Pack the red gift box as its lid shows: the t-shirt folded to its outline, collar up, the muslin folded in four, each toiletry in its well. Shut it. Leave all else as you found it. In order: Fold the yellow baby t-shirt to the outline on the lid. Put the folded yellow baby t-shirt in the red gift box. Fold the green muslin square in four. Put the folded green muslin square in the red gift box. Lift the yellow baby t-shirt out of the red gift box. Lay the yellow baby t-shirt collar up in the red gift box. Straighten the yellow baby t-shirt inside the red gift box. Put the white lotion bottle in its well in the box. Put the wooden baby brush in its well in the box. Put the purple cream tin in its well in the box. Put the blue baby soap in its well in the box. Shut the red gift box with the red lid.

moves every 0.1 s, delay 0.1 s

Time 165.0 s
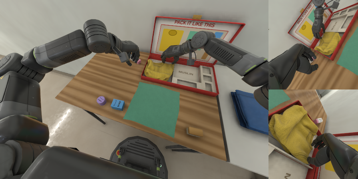C556 R555604370513594532407500537042t514519624i521575625m504575625r487576622l472578609e602556277 L496580343506598520425518436018t515470625i521437626m504437625r488436621l472434609e399555304

R501505500
R501505500
R500505499
R500505499
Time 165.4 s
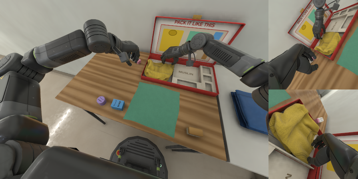C556 R556606370513594532407500537042t514519624i521575625m504575625r487576622l472578609e602557277 L496580343506598519425518436018t515470625i521437626m504437625r488436621l472434609e399555304

R500505499
R500505499
R500504499
hold
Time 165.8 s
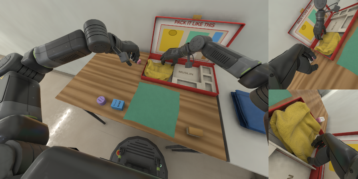C556 R555609370513594532407500537042t514519624i521575625m504575625r487576622l472578609e602559277 L496580343506598519425518436018t515470625i521437626m504437625r488436621l472434609e399555304

hold
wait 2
R500499499
R501501500
R501502500
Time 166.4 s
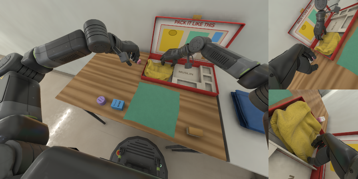C556 R556610370513594532407500537042t514519624i521575625m504575625r487576622l472578609e602559277 L496580343506598519425518436018t515470625i521437626m504437625r488436621l472434609e399555304

R500503500
R500503500t501500500
hold
R501501499
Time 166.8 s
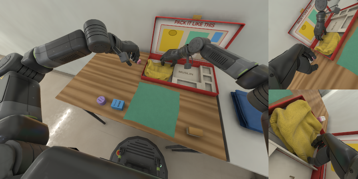C556 R556611371513594532407500537041t515519624i521575625m504575625r487576622l472578609e601560277 L496580344506598520425518436018t515470625i521437626m504437625r488436621l472434609e399555304

hold
hold
R501502499t501499500i500501500
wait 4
R501501499500500501500
R501501498500500502500
R501502499501500502500
hold
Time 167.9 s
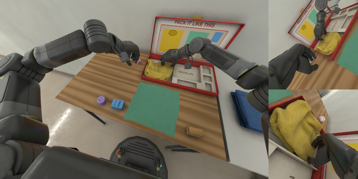C556 R556611371511594532407498537042t515518624i521575625m504575625r487576622l472578609e602560277 L496580344506598519425518436018t515470625i521437626m504437625r488436621l472434609e399555304

Rt501503500i500499500m500499500r500495500l500495500
Rt501511498i500495499m500497499r500494500l500494500
Rt501519497i500491499m500495499
R500501498t502519496i500490499m500495499r500497500l500497500
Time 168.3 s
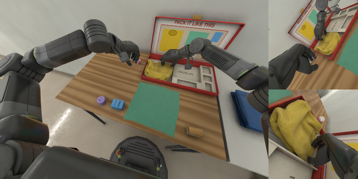C556 R556611371510594533407497537038t515521624i521574625m504574625r487572622l472574609e602561277 L496580344506598520425518436018t515470625i521437626m504437625r488436621l472434609e399555305

Rt502517495i500490498m500494499r500497500l500497500
R501501498t501507498i500493499m500495500r500495500l500495500
R501501499t500499501i500497500r500495500l500495500
Rt499493503i500500501r500495500l500496500
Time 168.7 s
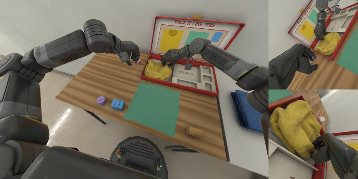C556 R556611371510594533407497537009t517541619i521563623m504567624r487568622l472569609e602561277 L496580344506598519425518436018t515470625i521437626m504437625r488436621l472434609e399555304

R501501499t499493503r500496500l500496500
R501502499t499494503i500501501
Rt500496502i500502501m500500501l500499500
Rt500494501i500504501m500502501r500503500l500503500
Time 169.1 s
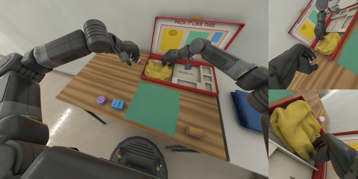C556 R555611371510594533407497537016t515534623i521563624m504566624r487562622l472564609e602561277 L496580344506598520425518436018t515470625i521437626m504437625r488436621l472434609e399555305

Rt500492501i500506501m500503501r500507500l500507500
Rt500491501m500503500r500507500l500507500
R500501499t500492501i501506501
Rt501493501i501506501
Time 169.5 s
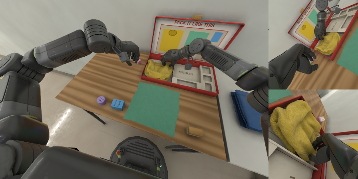C556 R556611371510594533407497537024t514528624i520565625m504569625r487569622l472570609e602561277 L496580344506598520425518436018t515470625i521437626m504437625r488436621l472434609e399555305

Rt501494501i501506501
Ri501506501
Rt501503500i500501500r500495500l500495500
R500502499t501510498i500496499m500498499
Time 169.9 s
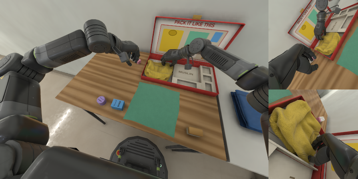C556 R556611371510594533407497537031t514523624i521569625m504569625r487569622l472571609e602561277 L496580344506598519425518436018t515470625i521437626m504437625r488436621l472434609e399555305

Rt502516496i500492499m500496499
Rt502518495i500491498m500496499
Rt503520493i500489497m500495499r500499500l501499500
Ri500490498m500495499r500498500l501498500
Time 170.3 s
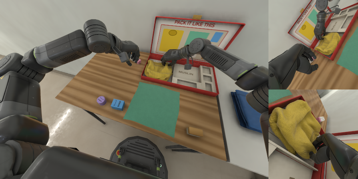C556 R555611371510594533407497537009t516540620i521562624m504565624r487565622l472567609e602561277 L496580344506598519425518436018t515470625i521437626m504437625r488436621l472434609e399555304

Rt501512496i500491498m500495499r500497500l500497500
Rt501509497m500496499r500497500l500497500
R500501499t501512495i499490497m500495499r500496500l500497500
R500502499t501510496l500497500
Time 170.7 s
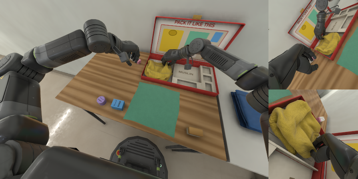C556 R555611371510594533407497537001t516545620i521560624m504562623r487561622l472563609e602561277 L496580344506598520425518436018t515470625i521437626m504437625r488436621l472434609e399555304

Rt502513494i499488496m500495499r500497500l500497500
Rm500495498
Rt502516493i500487496m501494498r500498500l500498500
R500501499i500486496
Ri500486495
Rt502517492i499485495m500493498r500499500l500499500
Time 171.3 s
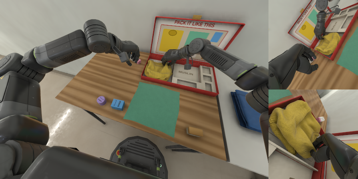C556 R555611371510594533407497537000t517545620i521560625m505560624r487557622l472559609e601561277 L496580344506598520425518436018t515470625i521437626m504437625r488436621l472434609e399555305

R500502499t502518491r500499500l500499500
hold
Rt502519491i499484494m500493497r500498500l500498500
R500501499m500492497
hold
hold
Rt503520491
hold
Ri500483494
Rt503520490m501492496r500499500l500499500
Rm501491496
Ri500482493
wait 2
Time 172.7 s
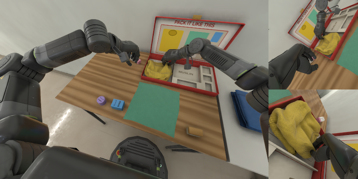C556 R555611371510594533407497537000t516545621i520560625m504559625r487554622l472556609e601561277 L496580344506598520425518436018t515470625i521437626m504437625r488436621l472434609e399555305

R500502499
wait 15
R500501499500499500500
R499498499500499501500
R499496500
R499494500500499502500
R500492500501499502500
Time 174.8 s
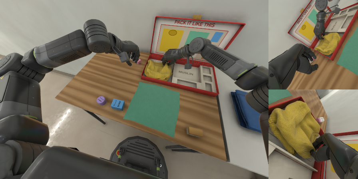C556 R554610371508594533407496535000t516545621i520560626m504559625r487554622l472556609e601561277 L496580343506598519425518436018t515470625i521437626m504437625r488436621l472434609e399555304

R500492499t502521490
R500492499501500501500
R500493499501499502500
R500493499501499502500r500499500l500499500
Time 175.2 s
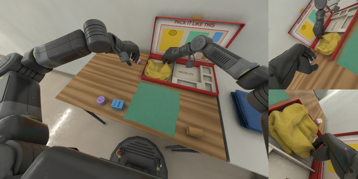C556 R554607371506594534407493535000t516545621i520560626m504559625r487554622l472556609e602561277 L496580343506598520425518436018t515470625i521437626m504437625r488436621l472434609e399555304

R500493499501499502500
R500492500501500502500
R500493500501500502500
R502495500502499504500
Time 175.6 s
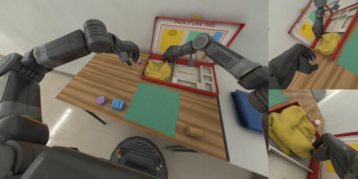C556 R554604372503593536406490534000t516545621i520560626m504559625r487553622l472555609e602561276 L496580343506598520425518436018t515470625i521437626m504437625r488436621l472434609e399555304

R505497499503497507500
R507499500503496509500
R508501500503496509500
R507501500504497509500
